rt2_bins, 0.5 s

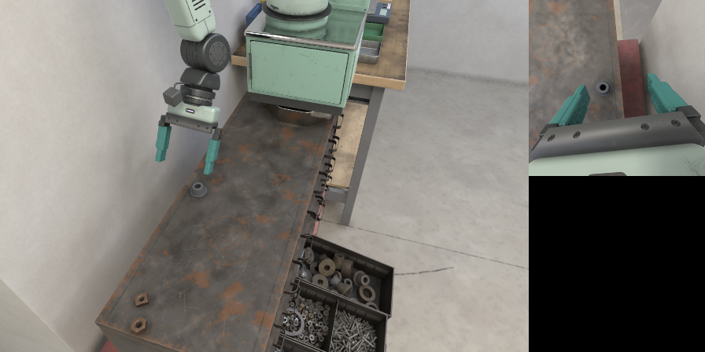R 386 -162 353, 54 -7 -84, 6 -99 12, 94. Camera 868 161 854, -68 -21 -70, -30 95 0

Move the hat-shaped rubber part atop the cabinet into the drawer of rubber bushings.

0 119 146 126 151 100 97 0
